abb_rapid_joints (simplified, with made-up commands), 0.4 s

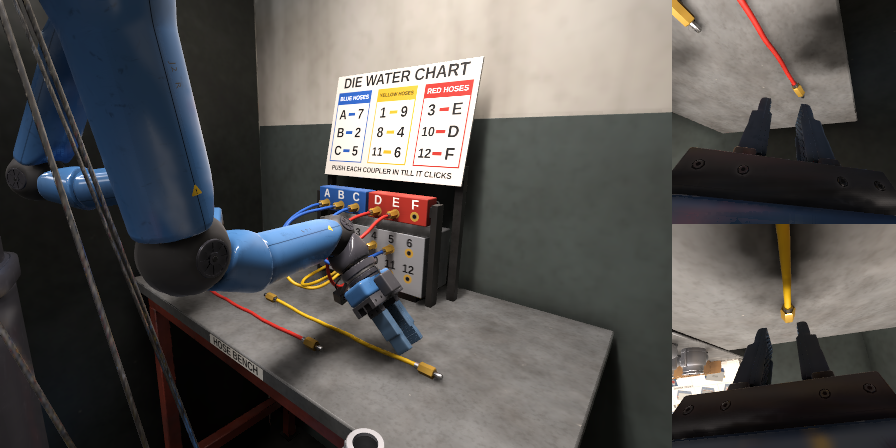R joints -28 3 84 -45 -93 96, 469 -183 55, 27 -65 -71, 93 38 0, 30. L joints -38 -36 134 -32 -106 102, 228 246 128, 18 51 -84, -94 33 -1, 30. Torso joints 819. Base. Camera 81 -602 384, 49 84 -22, 86 -50 1
T_ROB_R: MoveAbsJ [-28.4,3.5,84.1,-44.6,-92.6,96.2], v10, fine, tool0;
T_ROB_R: g_MoveTo 30.0;
T_ROB_L: MoveAbsJ [-37.9,-36.2,134.1,-32.4,-106.4,101.7], v10, fine, tool0;
T_ROB_L: g_MoveTo 30.0;
Set_torso [819.5];
Set_base [0.0,0.0,0.0];

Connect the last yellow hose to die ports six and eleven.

T_ROB_R: MoveAbsJ [-28.5,3.1,84.7,-44.6,-92.7,96.2], v80, fine, tool0;
T_ROB_L: MoveAbsJ [-38.5,-36.6,134.3,-32.4,-106.5,102.3], v100, fine, tool0;
Set_base [12.7,2.2,-3.9];
